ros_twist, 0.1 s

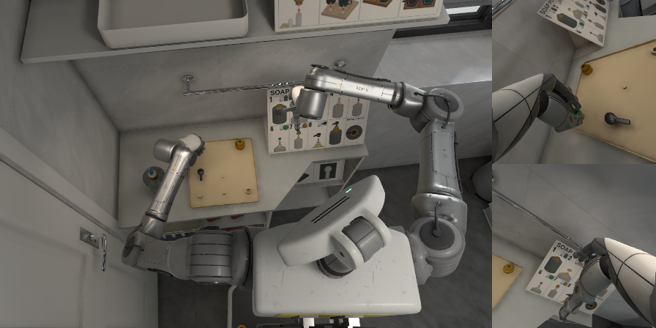R 605 8 361, 0 0 -100, 100 0 0, 104, tips 9 -10 133, 25 112 135, 7 113 135, -11 113 131. L 570 378 103, 10 10 -99, -73 68 0, 11, tips 16 -36 135, 26 -64 135, 7 -64 136, -11 -44 66. Camera -58 169 1388, 41 0 -91, 0 -100 0

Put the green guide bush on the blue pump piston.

right_twist: {linear: {x: 0.000, y: 0.000, z: 0.000}, angular: {x: 0.00, y: 0.00, z: 0.00}}
right_gripper: {position: 0.104}
right_thumb: {thumb_x: 0.000, thumb_y: 0.000, thumb_z: 0.000}
right_index: {index_x: 0.000, index_y: 0.000, index_z: 0.000}
right_middle: {middle_x: 0.000, middle_y: 0.000, middle_z: 0.000}
right_ring: {ring_x: 0.000, ring_y: 0.000, ring_z: 0.000}
left_twist: {linear: {x: -0.115, y: 0.095, z: 0.174}, angular: {x: 0.01, y: 0.07, z: 0.29}}
left_gripper: {position: 0.000}
left_thumb: {thumb_x: -0.001, thumb_y: -0.018, thumb_z: -0.006}
left_index: {index_x: 0.000, index_y: 0.000, index_z: 0.000}
left_middle: {middle_x: -0.008, middle_y: 0.009, middle_z: -0.006}
left_ring: {ring_x: 0.000, ring_y: -0.010, ring_z: -0.012}
